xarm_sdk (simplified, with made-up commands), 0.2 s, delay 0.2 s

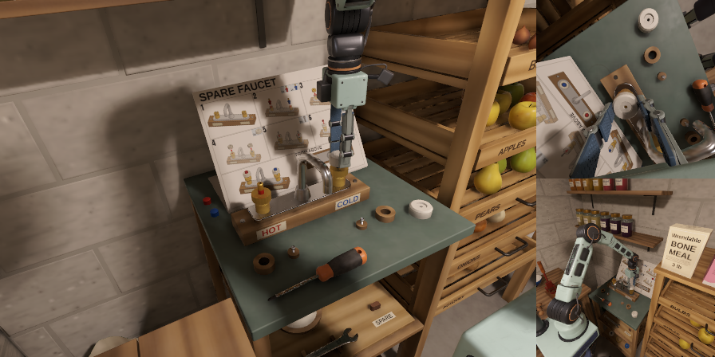R 532 -33 132, 1 0 -100, -96 27 -1, 47. Base. Camera 24 357 474, 78 -32 -54, -43 -90 -8
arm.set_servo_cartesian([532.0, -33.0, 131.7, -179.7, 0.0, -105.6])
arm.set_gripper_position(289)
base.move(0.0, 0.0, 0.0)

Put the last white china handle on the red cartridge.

arm.set_gripper_position(382)
base.move(-0.1, -0.1, 0.0)
